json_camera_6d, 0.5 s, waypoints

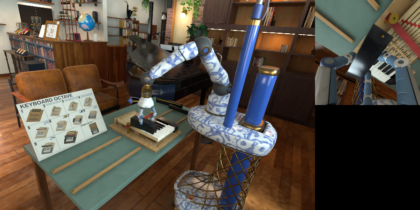R -76 88 1059, -9 92 39, 45 -31 84, 54, tips 0 -39 147, 28 18 147, -28 18 147. Base. Camera 650, 8 -92 -38
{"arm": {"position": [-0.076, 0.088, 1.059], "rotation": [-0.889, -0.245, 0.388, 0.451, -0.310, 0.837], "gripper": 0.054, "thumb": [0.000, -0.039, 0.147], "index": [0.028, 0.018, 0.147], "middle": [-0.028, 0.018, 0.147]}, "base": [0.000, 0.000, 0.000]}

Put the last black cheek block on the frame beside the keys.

{"arm": {"position": [-0.076, 0.155, 1.070], "rotation": [-0.796, -0.297, 0.527, 0.599, -0.260, 0.757], "gripper": 0.039, "thumb": [0.000, -0.024, 0.143], "index": [0.025, 0.009, 0.145], "middle": [-0.025, 0.008, 0.145]}, "base": [0.000, 0.000, 0.000]}
